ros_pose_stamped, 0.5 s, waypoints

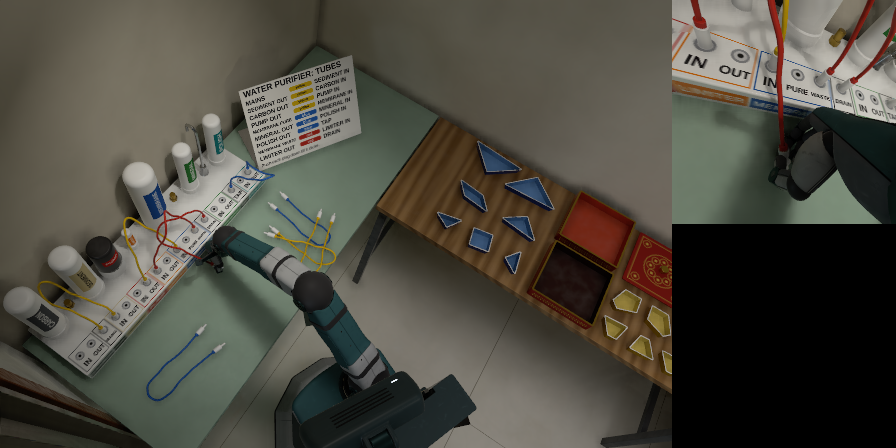R 617 176 10, -36 16 -92, 92 -10 -38, 0, tips 18 33 106, 19 57 107, 6 33 85. Base. Camera -12 351 1580, 32 -33 -89, -56 -82 11
pose: {position: {x: 0.6171, y: 0.1758, z: 0.0104}, orientation: {x: -0.737, y: -0.645, z: 0.084, w: 0.184}}
gripper: {position: 0.0000}
thumb: {thumb_x: 0.0183, thumb_y: 0.0334, thumb_z: 0.1065}
index: {index_x: 0.0186, index_y: 0.0574, index_z: 0.1074}
middle: {middle_x: 0.0057, middle_y: 0.0335, middle_z: 0.0855}
base: {forward: 0.0000, left: 0.0000, turn_left: 0.000}

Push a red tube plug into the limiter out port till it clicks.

pose: {position: {x: 0.6165, y: 0.1792, z: 0.0464}, orientation: {x: -0.750, y: -0.635, z: 0.048, w: 0.180}}
thumb: {thumb_x: 0.0195, thumb_y: 0.0491, thumb_z: 0.0964}
index: {index_x: 0.0217, index_y: 0.0422, index_z: 0.0981}
middle: {middle_x: 0.0048, middle_y: 0.0360, middle_z: 0.0959}
